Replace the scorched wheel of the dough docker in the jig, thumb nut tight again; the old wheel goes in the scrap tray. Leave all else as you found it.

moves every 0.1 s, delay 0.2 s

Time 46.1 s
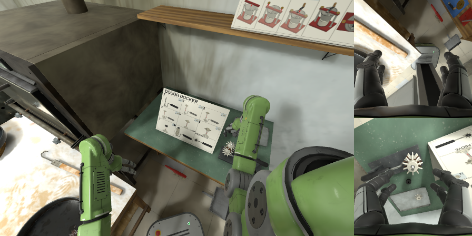C549 R581658348501600501431500572081t518452647i518549647m482549647r482452646e556624280 L431668308500600500597500523126t518574647i518426647m482426647r482574647e449619234

R499507498500500501500t500509500i500492500m500492500r500509500
R500514499t500512500i500488500m500488500r500512500e500505499
R501516499t500510500i500488500m500488500r500512500e499504498
R500515499500500500500t500511500i500488500m500488500r500512500e499503497
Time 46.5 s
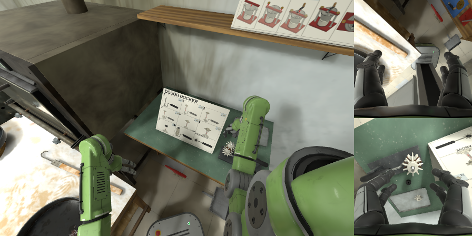C549 R581660348500600500430500572074t518456647i518546647m482546647r482455646e556625280 L431668308500600500597500523126t518574647i518426647m482426647r482574647e449619234

R500511499t500512500i500488500m500488500r500512500
R499508498500500500500t500512500i500488500m500488500r500512500
R499504498t500512500i500488500m500488500r500512500
Rt500502500i500497500m500498500r500502500
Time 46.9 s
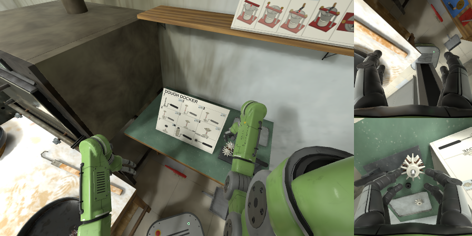C549 R581667348499600500430500572045t518470647i518531647m482531647r482469647e555627279 L431668308500600500597500523126t518574647i518426647m482426647r482574647e449620234

Rt500507498i500490497m500491497r500509497
Rt500510497i500487496m500488496r500512496
hold
Rt500506498i500491497m500496499r500504499
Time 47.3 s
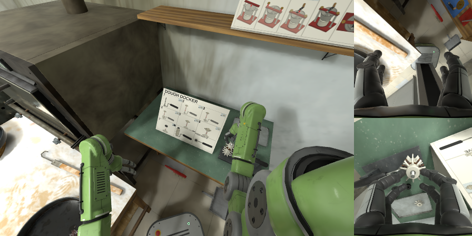C549 R581668347499600500430500572028t518479647i518522646m482522646r482479646e555628279 L431668308500600500597500523126t518574647i518426647m482426647r482574647e449620234

hold
R500498499r500499501
R500491499t500507498i500490497m500500501
R500483499
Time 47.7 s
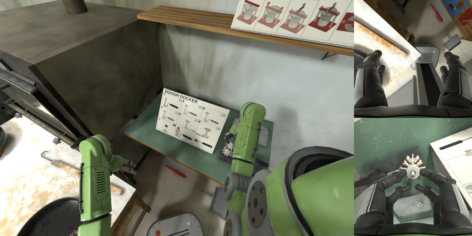C549 R581668347499600500430500572024t518481646i518521646m482512643r482488643e555628279 L431668308500600500597500523126t518574647i518426647m482426647r482574647e449620234

R500479499
R500479499
R503478501
R509480505501498500500
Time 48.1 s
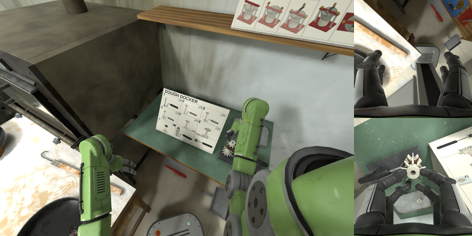C549 R581661348499600500430500572024t518481646i518521646m482512644r482488644e555624279 L431668308500600500597500523126t518574647i518426647m482426647r482574647e449620234

R521489512501494500500
R533499519502491499500
R539510523503490499500i500488497m500498499r500502499
R541519524504489499500t500508498i500486496m500496499r500504499
